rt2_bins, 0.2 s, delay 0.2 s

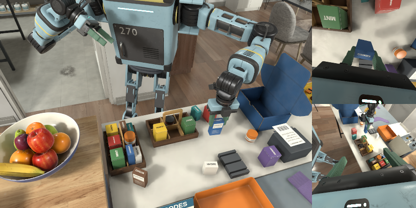R 351 -43 394, 8 81 -58, 91 18 38, 110. L 414 450 123, 1 0 -100, -40 92 0, 48. Base. Camera 1069 342 786, -71 -18 -68, -25 97 1

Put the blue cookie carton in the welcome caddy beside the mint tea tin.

0 128 128 128 128 128 128 0 127 127 140 128 128 158 167 128 128 128
